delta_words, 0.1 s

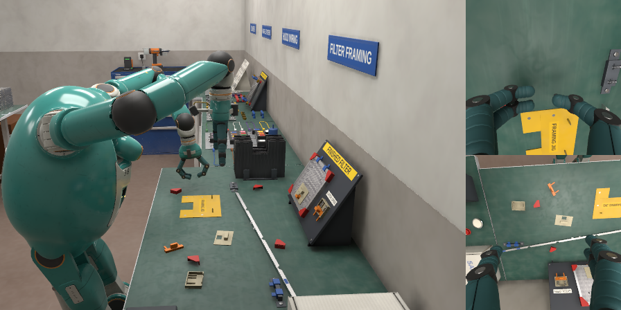R -33 354 1141, 0 100 0, -6 0 100, 126, tips 0 -75 146, 12 74 147, -12 74 147. L -156 626 1665, 13 99 0, 99 -13 -1, 24, tips 0 21 129, 12 -20 130, -12 -20 130. Base. Camera 676, 0 30 95, 100 0 0

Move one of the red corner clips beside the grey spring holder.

R right 0 L left 5 near 3 tipnear 1 cw 22 open 1t500501500i500499500m500499500 B500500500
